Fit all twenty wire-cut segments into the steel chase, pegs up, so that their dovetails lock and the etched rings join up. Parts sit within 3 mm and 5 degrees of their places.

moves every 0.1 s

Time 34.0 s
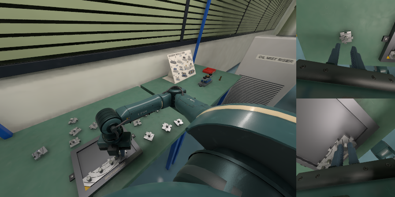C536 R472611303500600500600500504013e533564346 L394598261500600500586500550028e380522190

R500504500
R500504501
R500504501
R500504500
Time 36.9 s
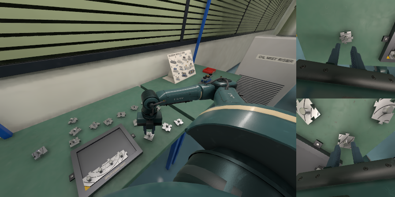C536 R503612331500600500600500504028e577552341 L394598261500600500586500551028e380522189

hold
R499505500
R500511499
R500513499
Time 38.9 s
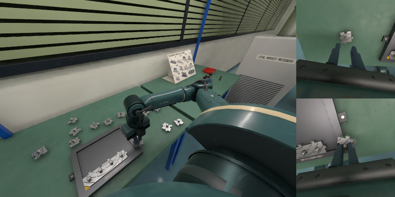C536 R487609316500600500572500569013e559557346 L394598261500600500586500550028e380522189

R473500477500464500500e461502506
R481501484500473500500
R489501490500483500500
R495501495500492500500
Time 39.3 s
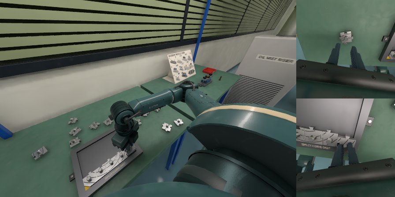C536 R480610310500600500544500590013e545558348 L394598261500600500586500550028e380522190

R499502498
hold
R500501500
hold
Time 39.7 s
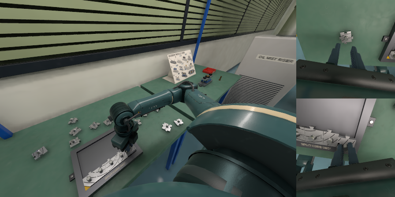C536 R480611310500600500543499590013e545559348 L394598261500600500586500550028e380522190

hold
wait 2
R500500501499500500500
R500501501
R500502501
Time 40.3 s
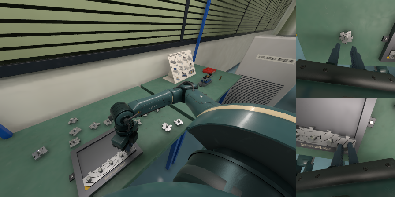C536 R480611310500600499543500590013e545559348 L394598261500600500586500550028e380522189

R500503500
R501503500
R500502500
R500502500
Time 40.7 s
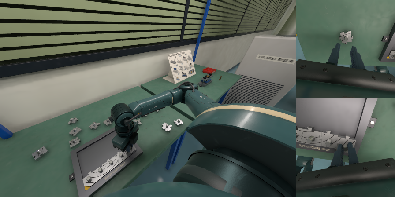C536 R480613310500600500543500590013e545560348 L394598261500600500586500551028e380522189

R500503499
R500504499
R500504500
R500505500
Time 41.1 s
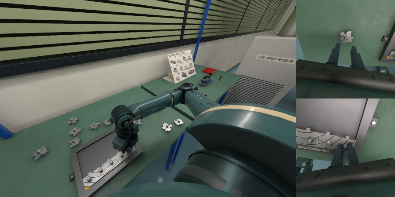C536 R480615310500600500543500590013e546561347 L394598261500600500586500551028e380522189

R500504500500500500515
R500502500
hold
hold
